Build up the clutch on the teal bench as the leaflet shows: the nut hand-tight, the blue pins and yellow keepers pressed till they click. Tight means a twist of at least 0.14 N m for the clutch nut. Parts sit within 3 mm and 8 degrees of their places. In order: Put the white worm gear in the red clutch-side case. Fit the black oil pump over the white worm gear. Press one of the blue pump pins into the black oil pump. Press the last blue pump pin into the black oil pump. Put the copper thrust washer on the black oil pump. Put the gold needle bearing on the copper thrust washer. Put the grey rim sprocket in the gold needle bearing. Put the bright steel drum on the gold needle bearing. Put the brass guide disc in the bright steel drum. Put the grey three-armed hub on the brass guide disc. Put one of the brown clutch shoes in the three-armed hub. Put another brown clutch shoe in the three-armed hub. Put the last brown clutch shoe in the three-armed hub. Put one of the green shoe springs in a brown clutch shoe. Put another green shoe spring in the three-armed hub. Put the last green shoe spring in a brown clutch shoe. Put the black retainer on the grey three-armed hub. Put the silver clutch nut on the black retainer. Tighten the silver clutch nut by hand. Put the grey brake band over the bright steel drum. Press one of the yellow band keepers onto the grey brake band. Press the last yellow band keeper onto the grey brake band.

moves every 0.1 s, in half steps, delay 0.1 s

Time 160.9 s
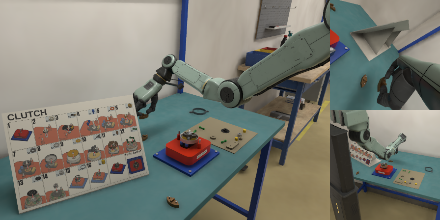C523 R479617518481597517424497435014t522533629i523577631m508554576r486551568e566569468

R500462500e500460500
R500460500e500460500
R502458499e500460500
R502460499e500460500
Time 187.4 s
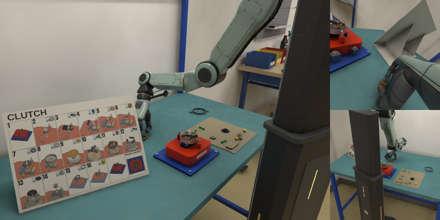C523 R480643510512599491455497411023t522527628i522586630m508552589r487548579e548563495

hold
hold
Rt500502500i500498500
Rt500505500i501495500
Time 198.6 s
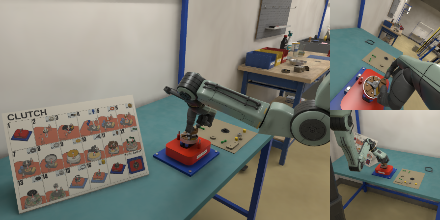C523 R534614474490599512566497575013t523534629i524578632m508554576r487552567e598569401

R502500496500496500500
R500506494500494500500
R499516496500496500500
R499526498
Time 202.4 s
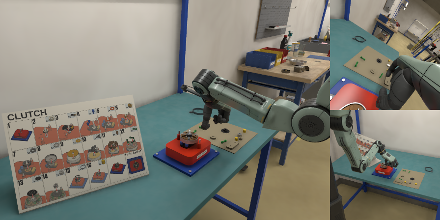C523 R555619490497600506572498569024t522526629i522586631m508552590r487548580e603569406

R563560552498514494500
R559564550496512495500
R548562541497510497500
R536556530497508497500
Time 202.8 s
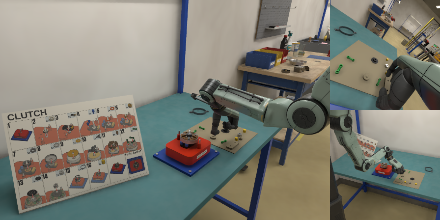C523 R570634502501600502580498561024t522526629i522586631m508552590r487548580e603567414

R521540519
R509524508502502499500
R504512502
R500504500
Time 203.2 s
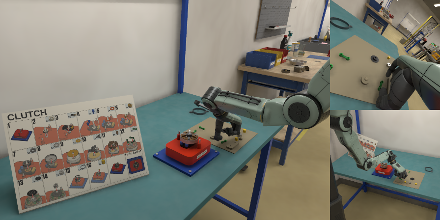C523 R573641505503600502581497559024t522526629i522586631m508552590r487548580e602566417

hold
hold
hold
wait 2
R502510499
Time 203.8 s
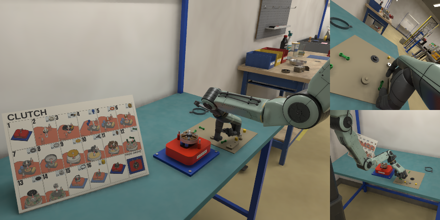C523 R573641505503600502581497559024t522526629i522586631m508552590r487548580e602566417

R503520500
R501520502
R500516500
hold
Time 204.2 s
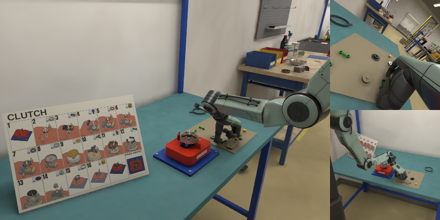C523 R573644505503600502581497559024t522526629i522586631m508552590r487548580e602566418

R500502500
hold
R500500500t500504500i501496500
Rt500505500i501495500
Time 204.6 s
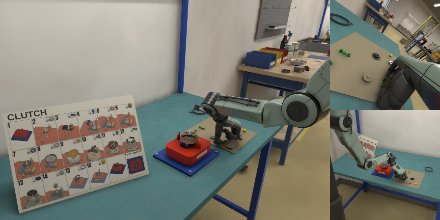C523 R573645505503600502581497559024t522526629i522586631m508552590r487548580e602566418

Ri501495500
Rt500503500i500495500
Ri500495500
Rt499502500i500495500
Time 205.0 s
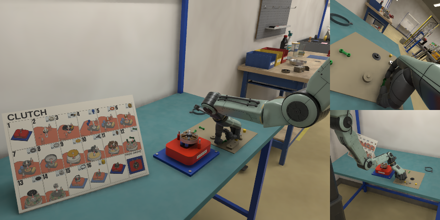C523 R573645505503600502581497559014t523532629i523579631m508552590r487548580e602566418

Rt500499500i500499500
Rt500501499i500498499m500500499r500500499
Rt501502498i501497498m500500497r500501497
Rt500504498i501495498m500499496r500500496
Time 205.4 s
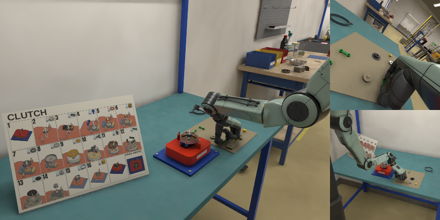C523 R573645505503600502581497559014t522532629i523578631m508552589r487548578e602566418

Rm500500496
Rt500505498i501493498m500500496r500500497
Rm500500496r500500497
Rt500505498i501492497m500500496r500500497
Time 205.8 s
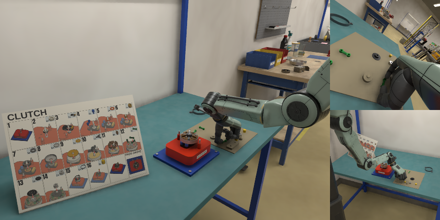C523 R573645505503600502581497559014t523532629i523578631m508552583r487549574e602566418

Rt500506497m500500496r500501497
R500492500
R500476500t500507497i502491496m500500497r500501497
R492456497
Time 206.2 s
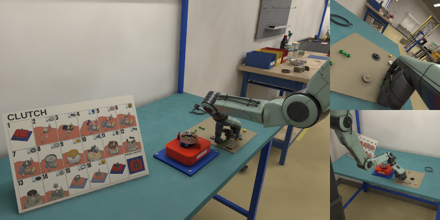C523 R573643505503600502581497559014t523532629i523578631m508552579r487550571e602566417

R478440490500498500500m500501498r500501497
R461432479500494500500
R443434470500492500500m500501498r500502499
R432440466499490498500
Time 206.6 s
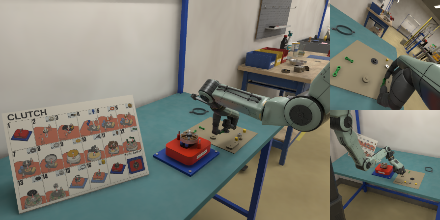C523 R565628501502600503579497562014t522532629i524578631m508553577r487551568e601567414

R426440466497490500500
R425440464497490500500
R426442463500490500500
R426446463500490500500
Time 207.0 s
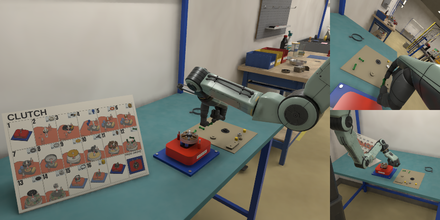C523 R551617494502600503574497567014t522532629i524578631m508553576r487552568e596565413

R425456462497490500500
R425472464497490500500
R428494465500490500500
R437518470500490500500
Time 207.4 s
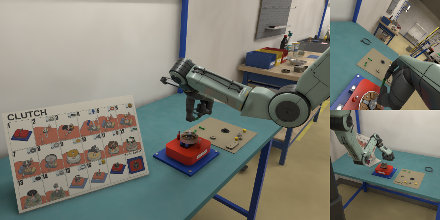C523 R533609484502600503568496573014t522532629i524578631m508553576r487552568e586562412

R455538478498492501500
R473542487
R488534492
R496520498
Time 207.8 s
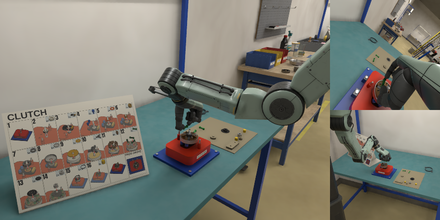C523 R526616480503600502566497575014t522532629i524578631m508553576r487552568e582560411

hold
hold
hold
hold
hold
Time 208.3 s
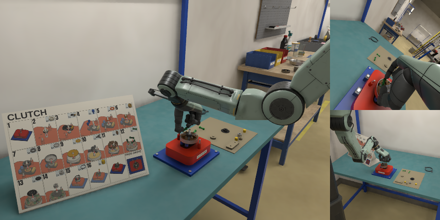C523 R525618480502600502566497575014t522532629i524578631m508553576r487552568e582560411

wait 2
R502500499500498500500
R502502496
R502510496500498500500
R500516497
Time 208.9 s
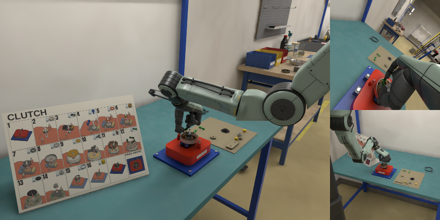C523 R526619480502600502565497576014t522532629i524578631m508553576r487552568e583560410

hold
R500502500
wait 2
Rt500503498i500495498
Rt501500500i500499500
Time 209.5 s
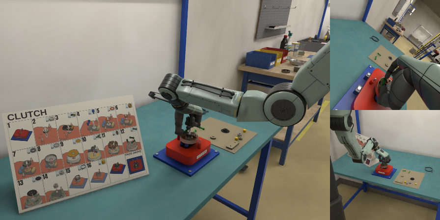C523 R526620480502600502565497576014t522532629i524578631m508553576r487552568e583561410

Rt500499500i500501500
hold
Rt499498500i500502500
Ri500503500m500499506r500498505
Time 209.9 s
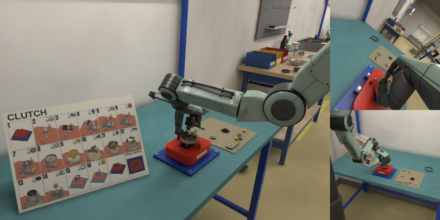C523 R526620480502600502565497576015t523532629i523579631m508553576r487552568e583561410

Rt500500499m500499507r500497508
Ri499501499m500501508r500497508
Rm500500507r500499506
Rm500500506r500500504
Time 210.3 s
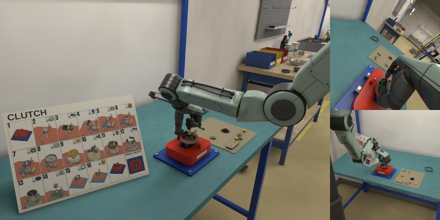C523 R526620480502600502565497576017t522531629i523581631m508553583r487549575e583561410

Rm500499504
Rm500500502
hold
R500496500
R500488500
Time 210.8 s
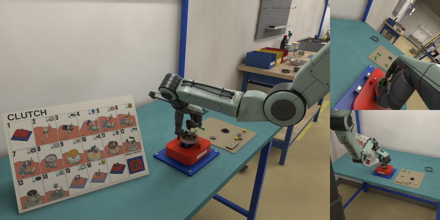C523 R526620480502600502565497576016t522531628i523581630m508552589r487549579e583561410

R503474510501498502500t500497500i500504500
R511464528503496503500t500495500i500505500
R520470551505492506500
R530490575508490509500
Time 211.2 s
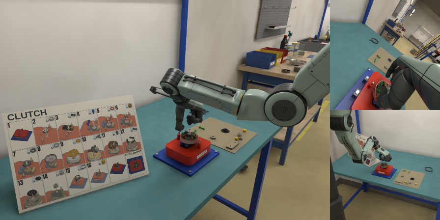C523 R527614484500600504563497578022t522528628i523585630m508553589r487549579e586561412

R536512588508488509500
R534528589509486511500i499500500
R532542586509488511500
R532550583508488512500
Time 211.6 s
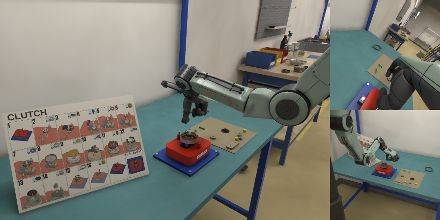C523 R534618504492599509555497583024t522526628i522586630m508553589r487549579e592563417

R531554582508488512500
R531562576509490511500
R526564564509492511500
R519562550507492508500
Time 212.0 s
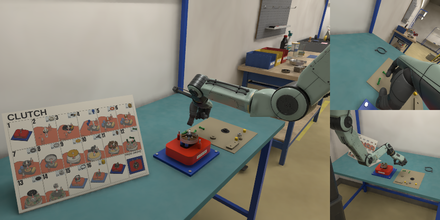C523 R540631521484598512548497587024t522526628i522586631m508553589r487549579e595561423

R512550532505494506500
R506536516
R502520506
R501508502501500502500
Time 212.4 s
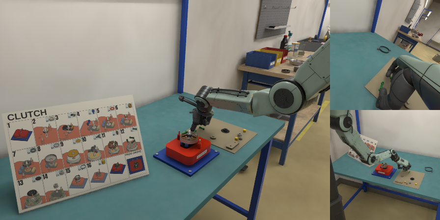C523 R542640528480597514545497589024t522526628i522586631m508553589r487549579e595559428

hold
hold
hold
hold
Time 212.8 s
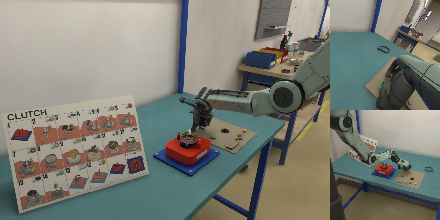C523 R542641528479597514545497589024t522526628i522586631m508553589r487549579e595559427

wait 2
R500510500
R500520500
R500520500
R500516500
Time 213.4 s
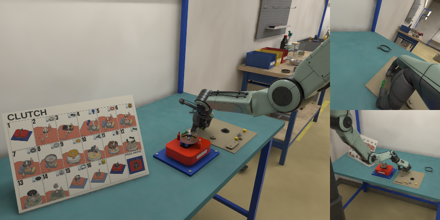C523 R542643528479597514545497589024t522526628i522586631m508553589r487549579e594558428

R500508500
hold
hold
Rt500503500i501496500
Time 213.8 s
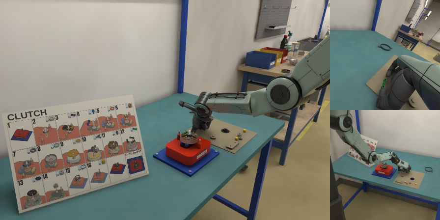C523 R542645528479597514545497589024t522526628i522586631m508553589r487549579e593558429

Rt500505500i501495500
Ri501495500
Rt500503500i500495500
Rt500502500i500495500
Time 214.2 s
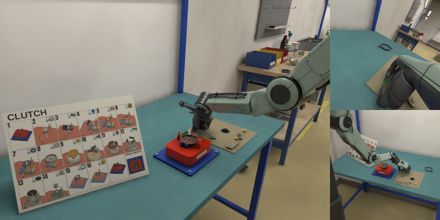C523 R542645528479597514545497589016t522531628i523580631m508553589r487549579e593558429

Rt500502500i501495500
Rt500501500i500498500
Rt500501499i500498498
Rt501504498i501495497m500500496r500500497
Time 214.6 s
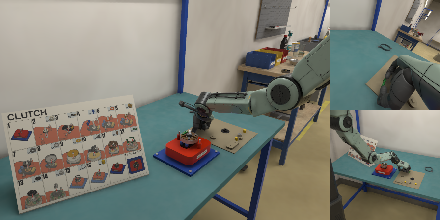C523 R542645528479597514545497589014t522532629i523578631m508553589r487549579e593558429

Rt500506498i501493497
Rm500500496r500500496
Rt500507498i502491497m500500496r500500497
Rm500500496r500500497
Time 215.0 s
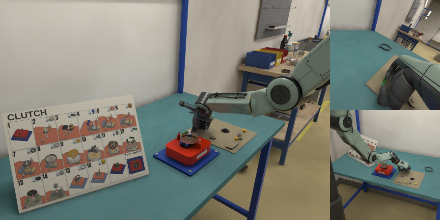C523 R542645528479597514545497589014t523532629i523578631m508553584r487549575e593558429

Rt500507497m500500496r500500497
Ri501491496m500500496r500501497
R500492500
R500476500m500500497r500501497
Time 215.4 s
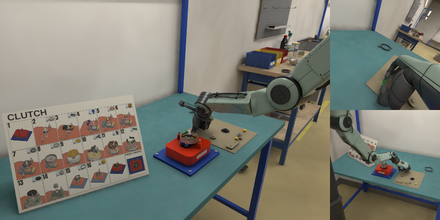C523 R542645528479597514545497589014t523532629i523578631m508553579r487550571e594558429

R498458494500496500500
R496446480500490500500m500501498r500501497
R497442466500484500500
R494446450500476500500
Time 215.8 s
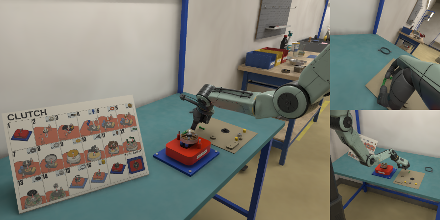C523 R541633524478597513539497592014t523532629i523578631m508554576r487551568e599564421

R490452440500470500500
R488456434500468500500
R488456431498466501500
R488456428498464501500
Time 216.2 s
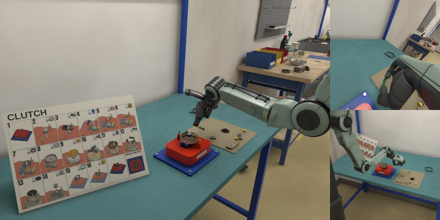C523 R539623509476597507516497599014t523532629i523578631m508554576r487551568e608570409

R488456428499464498500
R487464430499466498500
R487472430498466501500
R487480432498466501500
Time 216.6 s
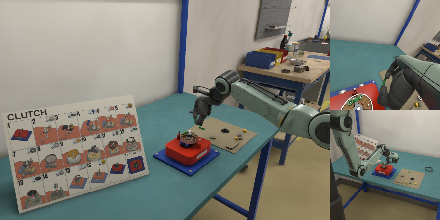C523 R537615493475597501490496599014t523532629i523578631m508554576r487551568e616573399

R489486435498468501500
R491504447498472501500
R493522458497480500500
R496526477497488500500
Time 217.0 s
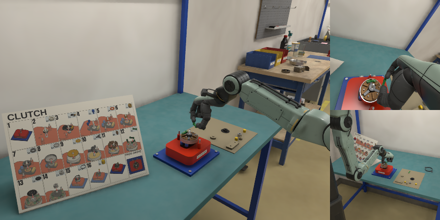C523 R535615480476597496470497595014t523532629i523578631m508554576r487551568e621574394

R498524491
R499514498
hold
hold
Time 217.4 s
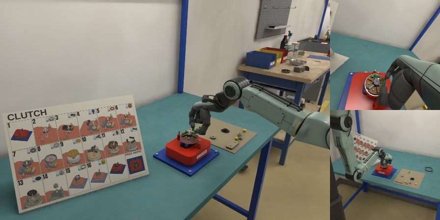C523 R535618479476597495468497595014t523532629i523578631m508554576r487551568e621574393

hold
hold
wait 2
R500500500500496500500
R500500500500494500500
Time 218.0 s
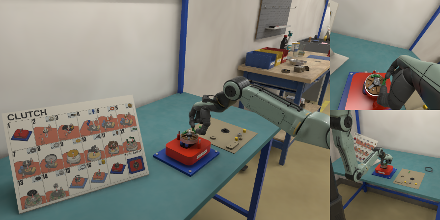C523 R535618479476597494467497594014t523532629i523578631m508554576r487551568e621574393

R501500502500494500500
R501502502501494502500
R501510502500494500500
R500516500500498500500
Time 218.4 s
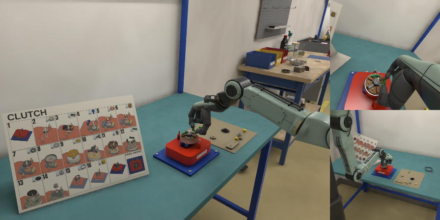C523 R535619479476597494463497593014t523532629i523578631m508554576r487551568e621574393

hold
hold
hold
hold
